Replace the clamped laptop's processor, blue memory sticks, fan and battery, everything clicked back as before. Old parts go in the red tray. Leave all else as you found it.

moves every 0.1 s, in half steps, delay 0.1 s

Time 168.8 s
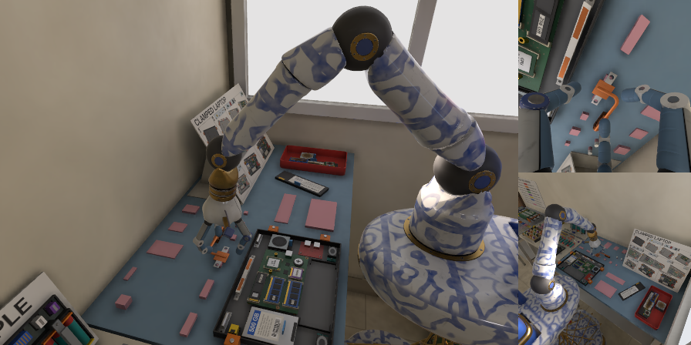C529 R476632401491600502404491527055t500457645i527516634m473516633e539513389

R502508499t500512487i498499498
R500508500t500509494i499499498m503499499
R501508502t500503502i495497497m505497498
R501510502t500497502i499500500m501500500
R502510499t500501497i500500501m499501501
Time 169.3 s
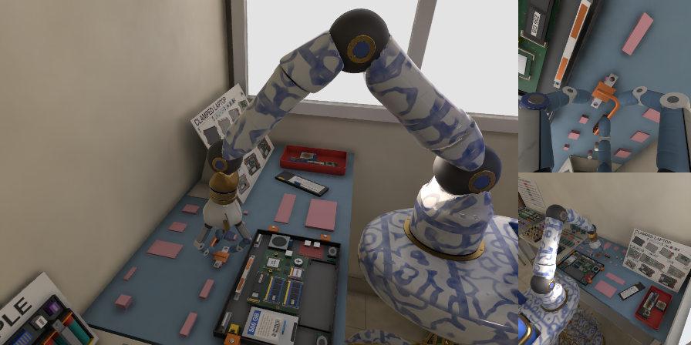C529 R476634401491600502404491527042t500469637i524514631m476514632e539514389

R500508500t500500497i500500501m499501501
R500508500t500502498i497498499m503498499
R500508500t500499499i500499500m499500500
R500508500t500502498i498499499m502499499
Rt500502499i502501501m498501501
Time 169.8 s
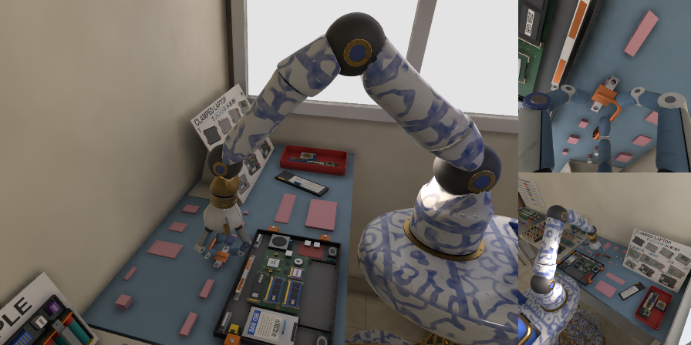C529 R476637401491600502404491527041t500468633i524513632m476514632e537515389

hold
hold
R500512500503500500500
R499522498504502502500
R496524498
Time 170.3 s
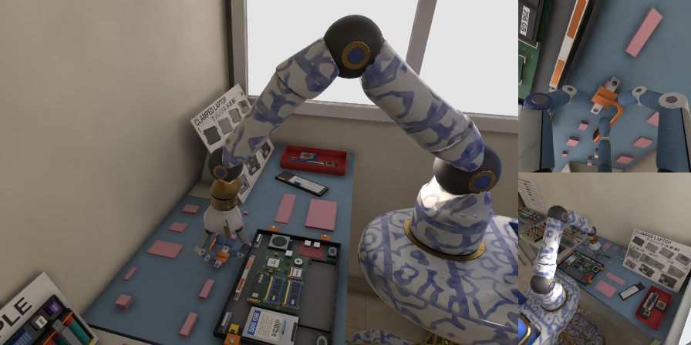C529 R476639401491600503404490527042t500471633i525514633m475514633e537516389

R497518500
hold
R500502500
hold
Rt500499500
Rt500503500i498499500m503498500
Rt500505500i496498500m505497500
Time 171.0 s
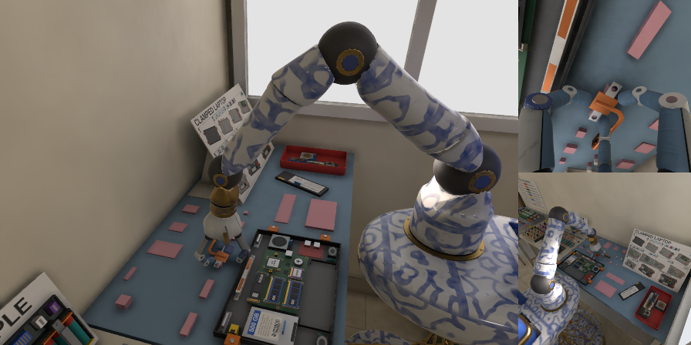C529 R476642401490599504405490528041t500472632i525514633m475514633e535519388

Rt500505500i496498500
Rt500504500i496498500m505497500
Rt500503500i496497500m505497500
Rt500500499i496498498m504498497
Rt500503497i493496495m507496494
Rt500505496i490494493m510495493
